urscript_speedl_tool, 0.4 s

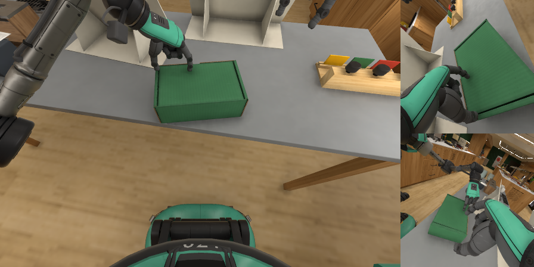R 204 164 366, -28 93 -23, -96 -28 4, 42, tips 17 6 125, 23 90 127, 6 35 72, -10 34 66, -20 35 59. L -82 297 374, -9 99 13, -97 -6 -24, 47, tips 10 -5 125, 27 -97 125, 5 -36 72, -9 -33 66, -20 -35 59. Base. Head 0 47. Camera 394, 0 89 46, 100 0 0

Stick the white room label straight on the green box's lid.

speedl(in_tool([0.000, 0.000, 0.000, 0.00, 0.00, 0.00]), a=5) # right
rq_move(143) # right
set_thumb([0.000, 0.000, 0.000]) # right
set_index([0.000, 0.000, 0.000]) # right
set_middle([0.000, 0.000, 0.000]) # right
set_ring([0.000, 0.000, 0.000]) # right
set_little([0.000, 0.000, 0.000]) # right
speedl(in_tool([0.002, -0.002, 0.019, 0.00, 0.00, 0.00]), a=5) # left
rq_move(136) # left
set_thumb([0.000, 0.000, 0.000]) # left
set_index([-0.018, 0.018, 0.004]) # left
set_middle([0.000, 0.000, 0.000]) # left
set_ring([0.000, 0.000, 0.000]) # left
set_little([0.000, 0.000, 0.000]) # left
set_base([0.000, 0.000, 0.000])
set_head([0.00, 0.00])
